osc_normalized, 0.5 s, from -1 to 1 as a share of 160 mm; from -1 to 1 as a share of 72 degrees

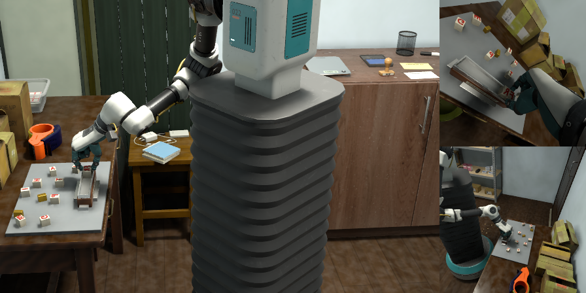R 270 -428 820, -10 -13 -99, 79 -61 0, 10, tips 15 31 124, 16 65 125, 7 46 63, -11 43 56, -22 42 51. Base. Camera 1103 974 1712, -62 -63 -46, -72 70 1

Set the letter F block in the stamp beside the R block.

[0.000, 0.000, 0.000, 0.000, 0.000, 0.000, 0.54, -0.002, -0.071, 0.007, -0.004, 0.058, 0.006, 0.000, -0.008, 0.039, 0.001, -0.015, 0.040, -0.003, -0.007, 0.026, 0.000, 0.000, 0.000]
